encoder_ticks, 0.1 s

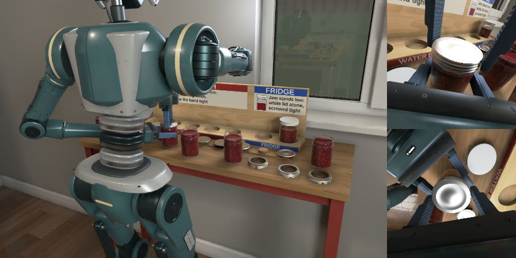R joints 80 2 -98 96 -100 83 162, 347 79 106, -1 1 -100, 92 39 -1, 73. L joints -16 41 -37 119 105 4 95, 352 76 61, 72 -67 -18, -68 -73 -1, 67. Torso joints 474. Base. Camera -656 -590 531, 82 45 -36, 47 -88 -5
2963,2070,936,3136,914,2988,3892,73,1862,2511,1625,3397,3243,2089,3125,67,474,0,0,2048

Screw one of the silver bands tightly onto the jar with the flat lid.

2963,2070,936,3135,914,2988,3898,86,1858,2509,1624,3399,3241,2100,3121,57,474,0,0,2048
